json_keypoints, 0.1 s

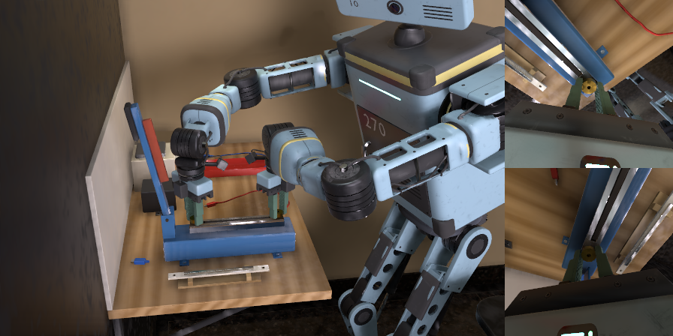R 576 -126 102, -1 0 -100, -34 94 0, 24. L 366 -70 103, 0 0 -100, -94 -34 0, 24. Base. Camera 875 1023 811, -33 -84 -44, -93 38 -1
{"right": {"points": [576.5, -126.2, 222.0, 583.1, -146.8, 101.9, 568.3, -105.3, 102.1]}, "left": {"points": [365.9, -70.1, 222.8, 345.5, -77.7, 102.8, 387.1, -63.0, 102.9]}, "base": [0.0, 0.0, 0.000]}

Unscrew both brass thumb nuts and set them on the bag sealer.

{"right": {"points": [576.6, -128.3, 222.0, 581.0, -136.0, 101.9, 570.4, -119.0, 102.1]}, "left": {"points": [366.2, -69.8, 222.6, 357.8, -75.7, 102.7, 374.8, -65.0, 102.6]}, "base": [-0.1, -0.2, 0.000]}
